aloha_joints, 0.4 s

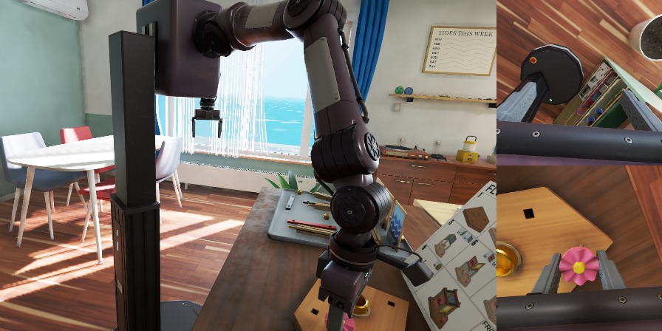R joints 38 92 -148 62 23 28 -5, -26 -720 70, -1 -1 -100, -97 -24 1, 44. L joints 89 69 -109 136 -76 -14 45, 301 236 218, 0 0 -100, 94 -35 0, 110. Torso joints 937. Base. Camera -393 -901 422, 63 74 -25, 77 -63 7
[1.558, 1.196, -1.899, 2.367, -1.326, -0.245, 0.782, 1.00, 0.655, 1.611, -2.577, 1.081, 0.393, 0.480, -0.081, 0.40, 0.937, 0.000, 0.000, 0.000]

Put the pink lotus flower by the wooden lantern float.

[1.558, 1.196, -1.899, 2.367, -1.326, -0.245, 0.783, 1.00, 0.632, 1.597, -2.580, 1.068, 0.422, 0.476, -0.055, 0.33, 0.937, 0.000, 0.000, 0.000]
